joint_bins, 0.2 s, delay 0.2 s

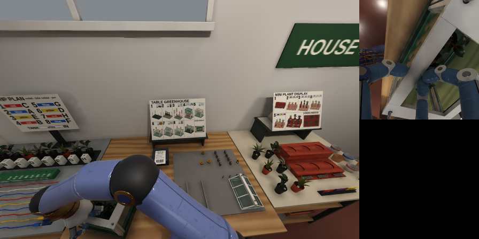R joints -61 41 19 84 -21 58 102, 236 501 161, 10 -3 -99, 96 -26 10, 17, tips 0 -26 134, 9 9 132, -4 9 133. Torso joints 585. Base. Camera 27 143 806, 81 -8 -58, -9 -100 0

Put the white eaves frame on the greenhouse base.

130 122 129 126 130 135 125 67 128 123 129 137 131 128 116 132 128 128 128 128 128
